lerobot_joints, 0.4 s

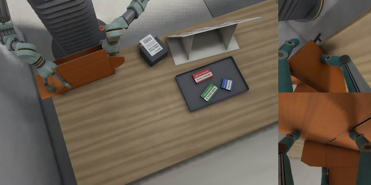R joints 21 21 -20 113 63 -101 -28, 535 -146 840, 53 33 -78, -12 94 31, 133, tips 0 -74 147, 64 38 147, -64 38 147. L joints 50 35 -59 103 103 -111 -6, 466 139 826, 0 -22 -98, 16 96 -21, 62, tips 0 -2 139, 66 -38 146, -31 -23 150. Torso joints 381. Base. Camera 1011 74 1956, -24 12 -96, 37 93 2
{"right_j1.pos": 21.3, "right_j2.pos": 21.5, "right_j3.pos": -20.5, "right_j4.pos": 112.9, "right_j5.pos": 63.2, "right_j6.pos": -101.2, "right_j7.pos": -28.1, "right_grip.pos": 93, "right_thumb_x.pos": 0.0, "right_thumb_y.pos": -74.2, "right_thumb_z.pos": 146.5, "right_index_x.pos": 64.3, "right_index_y.pos": 37.7, "right_index_z.pos": 146.8, "right_middle_x.pos": -64.3, "right_middle_y.pos": 37.5, "right_middle_z.pos": 146.6, "left_j1.pos": 50.3, "left_j2.pos": 34.7, "left_j3.pos": -59.1, "left_j4.pos": 103.0, "left_j5.pos": 102.6, "left_j6.pos": -111.0, "left_j7.pos": -6.0, "left_grip.pos": 43, "left_thumb_x.pos": 0.0, "left_thumb_y.pos": -2.1, "left_thumb_z.pos": 138.6, "left_index_x.pos": 66.1, "left_index_y.pos": -37.6, "left_index_z.pos": 145.8, "left_middle_x.pos": -30.7, "left_middle_y.pos": -23.0, "left_middle_z.pos": 150.4, "t1.pos": 381.2, "forward.pos": 0.0, "left.pos": 0.0, "turn_left.pos": 0.0}

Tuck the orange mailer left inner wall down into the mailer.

{"right_j1.pos": 19.2, "right_j2.pos": 21.0, "right_j3.pos": -20.6, "right_j4.pos": 111.6, "right_j5.pos": 60.6, "right_j6.pos": -97.5, "right_j7.pos": -31.5, "right_grip.pos": 100, "right_thumb_x.pos": 0.0, "right_thumb_y.pos": -75.2, "right_thumb_z.pos": 146.5, "right_index_x.pos": 81.6, "right_index_y.pos": 31.1, "right_index_z.pos": 142.2, "right_middle_x.pos": -64.3, "right_middle_y.pos": 37.2, "right_middle_z.pos": 146.6, "left_j1.pos": 54.1, "left_j2.pos": 33.3, "left_j3.pos": -63.8, "left_j4.pos": 102.8, "left_j5.pos": 103.7, "left_j6.pos": -115.1, "left_j7.pos": 2.8, "left_grip.pos": 43, "left_thumb_x.pos": 0.0, "left_thumb_y.pos": -15.3, "left_thumb_z.pos": 129.4, "left_index_x.pos": 62.2, "left_index_y.pos": -36.0, "left_index_z.pos": 146.8, "left_middle_x.pos": -26.4, "left_middle_y.pos": -11.5, "left_middle_z.pos": 149.8, "t1.pos": 380.6, "forward.pos": 0.0, "left.pos": 0.1, "turn_left.pos": 0.0}
